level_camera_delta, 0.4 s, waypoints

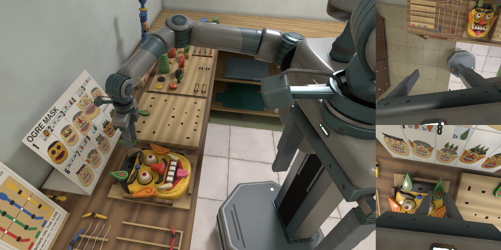R -207 717 669, 1 100 0, 15 0 99, 38. L 168 327 187, 0 100 0, -11 0 99, 128. Base. Camera 795, 1 68 73, 100 -2 0

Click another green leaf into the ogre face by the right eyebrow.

R497534472499500501490 L500500501500500500500 B500500500
